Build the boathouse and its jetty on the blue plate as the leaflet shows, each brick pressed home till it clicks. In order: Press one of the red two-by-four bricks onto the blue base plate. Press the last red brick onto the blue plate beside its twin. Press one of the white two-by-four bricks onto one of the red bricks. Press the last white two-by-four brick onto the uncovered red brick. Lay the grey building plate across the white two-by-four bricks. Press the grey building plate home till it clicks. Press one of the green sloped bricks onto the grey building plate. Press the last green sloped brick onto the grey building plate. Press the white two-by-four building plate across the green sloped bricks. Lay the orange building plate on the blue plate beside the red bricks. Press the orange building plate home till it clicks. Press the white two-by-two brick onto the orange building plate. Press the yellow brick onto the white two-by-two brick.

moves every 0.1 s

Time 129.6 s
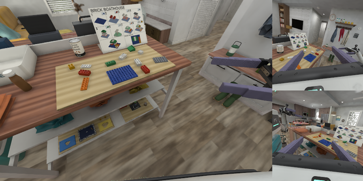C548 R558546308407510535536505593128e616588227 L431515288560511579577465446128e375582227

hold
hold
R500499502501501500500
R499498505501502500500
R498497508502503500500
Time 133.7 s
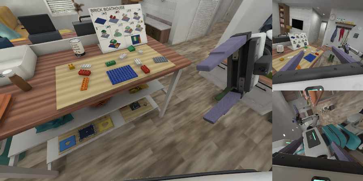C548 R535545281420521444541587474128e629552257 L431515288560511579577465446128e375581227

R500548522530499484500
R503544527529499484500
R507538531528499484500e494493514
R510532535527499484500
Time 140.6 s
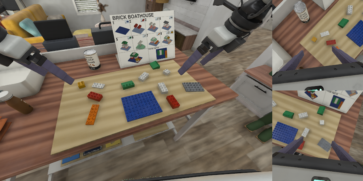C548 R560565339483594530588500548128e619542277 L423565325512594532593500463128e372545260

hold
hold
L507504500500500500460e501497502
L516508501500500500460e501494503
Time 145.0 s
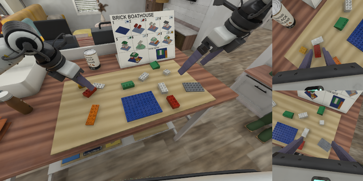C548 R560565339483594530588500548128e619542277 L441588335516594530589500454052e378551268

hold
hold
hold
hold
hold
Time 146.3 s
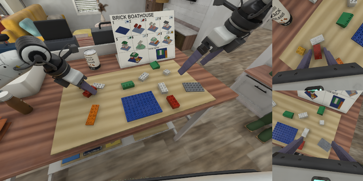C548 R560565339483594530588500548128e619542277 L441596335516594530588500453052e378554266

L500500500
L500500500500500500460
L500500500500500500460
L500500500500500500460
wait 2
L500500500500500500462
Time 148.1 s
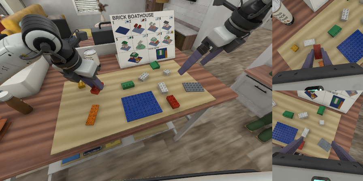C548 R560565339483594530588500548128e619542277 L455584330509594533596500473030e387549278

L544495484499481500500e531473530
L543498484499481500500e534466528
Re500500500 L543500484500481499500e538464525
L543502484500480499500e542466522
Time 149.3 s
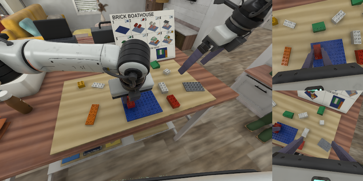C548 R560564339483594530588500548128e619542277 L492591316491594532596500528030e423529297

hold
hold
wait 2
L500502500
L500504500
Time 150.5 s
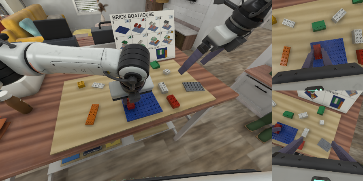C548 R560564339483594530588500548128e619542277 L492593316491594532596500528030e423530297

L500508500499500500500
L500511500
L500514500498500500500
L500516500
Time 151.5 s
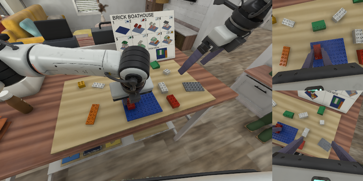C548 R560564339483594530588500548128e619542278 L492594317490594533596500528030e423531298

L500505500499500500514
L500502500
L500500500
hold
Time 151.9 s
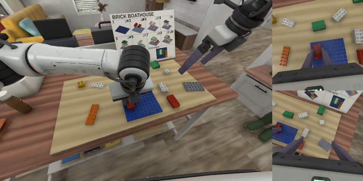C548 R560564339483594530588500548128e619542277 L492594316490594532596500528042e423530297

hold
hold
hold
hold
R495504494500502500460 L500492500
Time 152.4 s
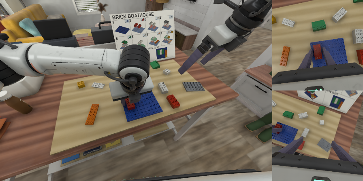C548 R560564339483594530588500548128e619542277 L492594316490594532596500528044e423530297

R490509487500504500460 L498482501
R483514479499506499460 L491472504501503500500
R478519473498508499460 L482468507501508500500
R474525469498509499460 L468474512501513500500
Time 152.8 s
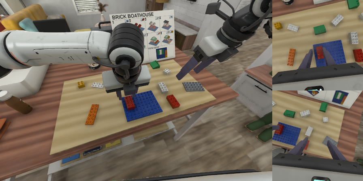C548 R553570331487594530592500540088e618543278 L488583317492594533597500523044e418525295

R474529469499509500464 L458482515501516500500
R477530473499508500500 L454488516501518500500
R482529478498506500500 L454490517501519500500
R490524487 L454492517501519500500
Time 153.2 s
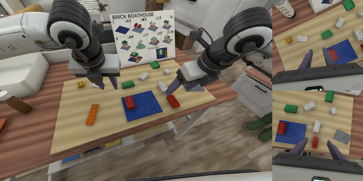C548 R543583319491595530596500529088e615548280 L469577325502593535600499497044e395526285

R496518495499501500500 L455493517501518500500
R499510499 L455494516501518500500
L454496516501519500500e468506466
R500500500 L454497516501519500500e474504468
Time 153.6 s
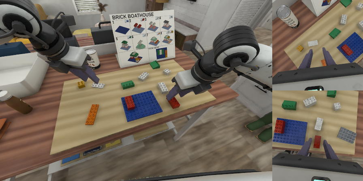C548 R542588318491595529596500528052e615551279 L449575332512593535595499469044e378530270

L455499516502519500500
L458499515502518500500
L462499513501515500500
L471500510501511501500
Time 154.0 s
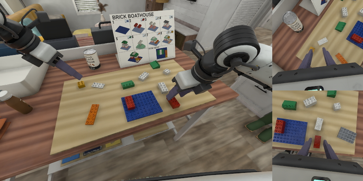C548 R542588318491595529596500528052e615551279 L431574339522592532584499446044e371532260

L481500507501508501500
L491500503
L497500500500501500500
L500500500
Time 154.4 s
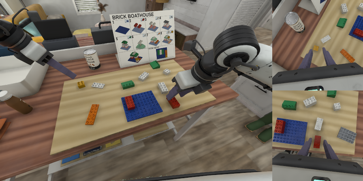C548 R542588318491595529596500528052e615551279 L425574340524592531580500440044e370533259

hold
hold
hold
R500505499
R500510499
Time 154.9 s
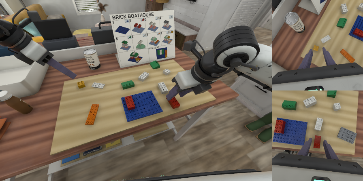C548 R542588318491595529596500528052e615551279 L425574341524592531580500440044e370533259

R500513499
R500514499
R501513500
R500510500
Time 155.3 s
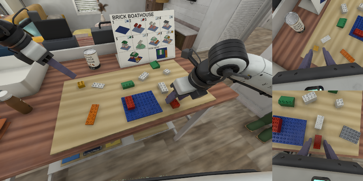C548 R542594317492595529596500528052e616553277 L426574341524592531580500440044e370533259

R500506500
hold
hold
R500500500501500500460
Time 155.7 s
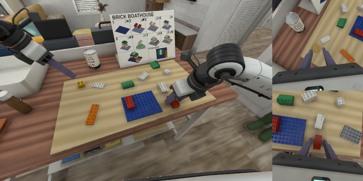C548 R542596317491595529596500528052e616554277 L426574341524592531580500440044e370533259

R500500500501500500460
R500500500500500500460
R500500500500500500460
R500500500500500500469
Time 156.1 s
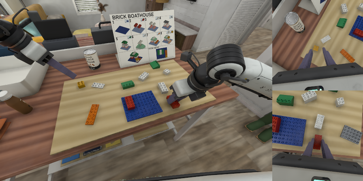C548 R542596317491595530596500528030e617554277 L426574341524592531580500440044e370533259

hold
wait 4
R500492500
R498483500
R488475501e487487517
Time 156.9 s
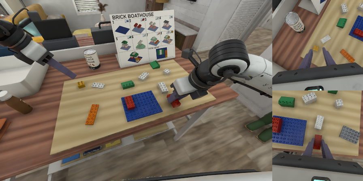C548 R542592317491595530596500528030e616553278 L425574341524592531580500440044e370533259

R476472502e480478526
R463480502e471474532
R453490502e462476534
R449496503e459480531
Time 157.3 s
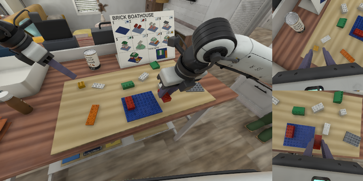C548 R530585318492595530596499528030e603543291 L425574341524592531580500440044e370533259

R450501503500499501500
R458509502
R468516502
R483518501
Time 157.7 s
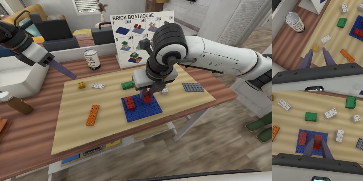C548 R509588320492595530596500528030e587543300 L426575341524592531580500440044e370533259

R494516500
R500510500
hold
hold
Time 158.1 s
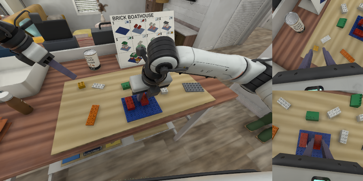C548 R507593320491595530596500529030e587545300 L426575341524592531580500440044e370533259

hold
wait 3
R500502500
R500504500
R500505500
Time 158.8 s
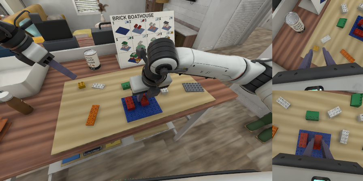C548 R507594320491595530596500529030e587546300 L425575341524592531580500440044e370533259

R500505500
hold
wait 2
R500505500
R500509500
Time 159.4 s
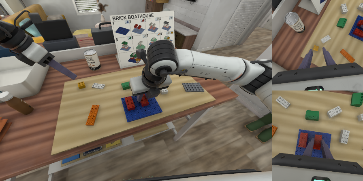C548 R507595320491595530596500529030e587546300 L425575341524592531580500440044e370533259

R500512500499500499500
R500515500498500499500
R500516500
R500517500497500499500
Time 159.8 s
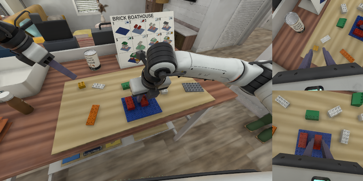C548 R507596321491595531596500529030e587547301 L426575341524592531580500440044e370533259

R500519500
hold
R500520500
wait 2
R500512500498500500500
R500505500498500500514
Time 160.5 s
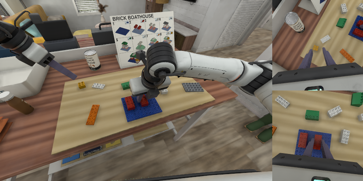C548 R507595321491595531596500529030e587547301 L425575341524592531580500440044e370533260

R500503500499500500500
R500501500
hold
R500500500
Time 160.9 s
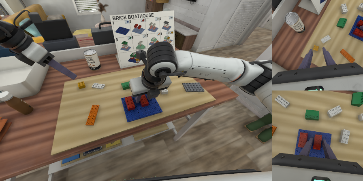C548 R507595320491595530596500528044e587547300 L426574341524592531580500440044e370533259

hold
hold
hold
hold
R500493500
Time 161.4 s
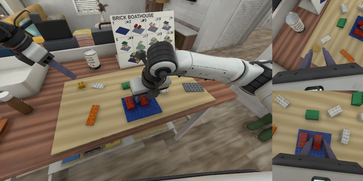C548 R507595320491595530596500529044e587547300 L426575341524592531580500440044e370533259

R501485501500500500508
R508479506500501500500
R517476512500502500500
R527481520501503500500
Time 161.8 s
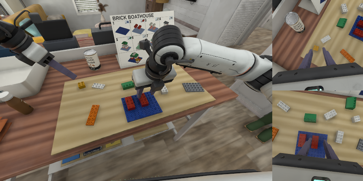C548 R511587323492595530596500527052e589542300 L426575341524592531580500440044e370533259

R535489526501504500500
R538495529502505501500
R538498528502505501500
R534503524501504500500
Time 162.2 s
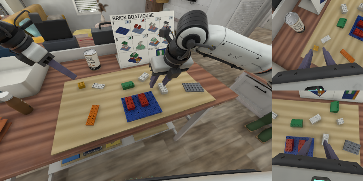C548 R527584334493594533598500521052e601542293 L425575341524592531580500440044e370533259

R526508520501503500500
R515512512
R506513505
R501509501
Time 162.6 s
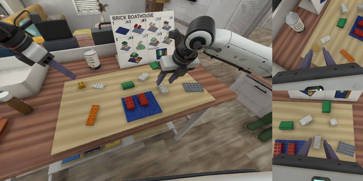C548 R535588340493594534598501518052e606544289 L425575341524592531580500440044e370533259

hold
hold
hold
R500505499
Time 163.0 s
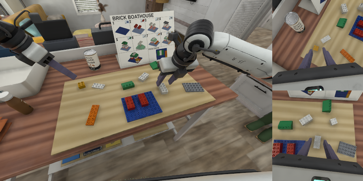C548 R534589340493594534598500518052e606544289 L425575341524592531580500440044e370533259

R499510499500501500500
R500513499
R500513499
R500512500
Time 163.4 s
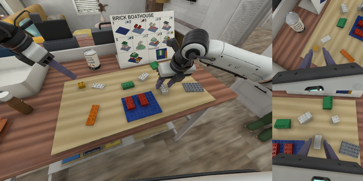C548 R534594339494594534599500517052e606546289 L426575341524592531580500440044e370533259

R500510500
R500506500
R500502500
hold
R500500500500500500460
R500500500500500500460
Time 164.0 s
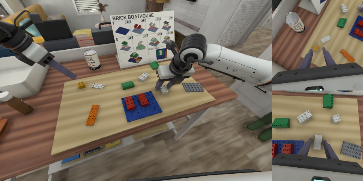C548 R534597339494594534599500517052e607548288 L426575341524592531580500440044e370533259

R500500500500500500460
hold
R500500500500500500460
R500500500500500500490
R500500500500500500490
R500500500500500500490
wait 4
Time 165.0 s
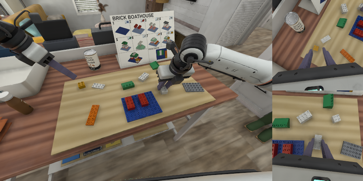C548 R534597339494594534599500517030e607548288 L426575341524592531580500440044e370533259

R500492500
R498483499
R492475494500499500500e493487507
R484471488500498500500e489485510
